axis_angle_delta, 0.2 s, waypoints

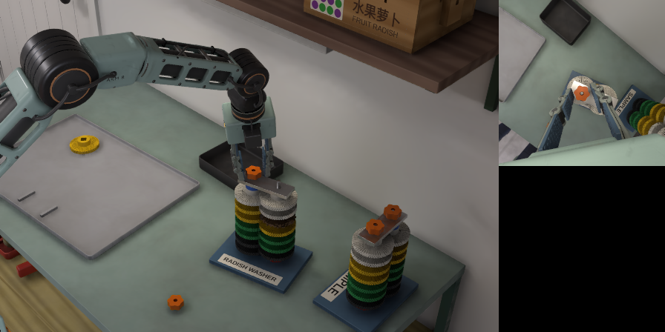R 674 -108 238, 23 15 -96, 80 -59 10, 41. Base. Camera -165 -939 1116, 57 57 -59, 71 -70 0

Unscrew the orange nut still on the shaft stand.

position: 0.1 0.0 0.0; rotation: 0.11 0.04 -0.99 41.2
base: -0.1 0.0 0.0
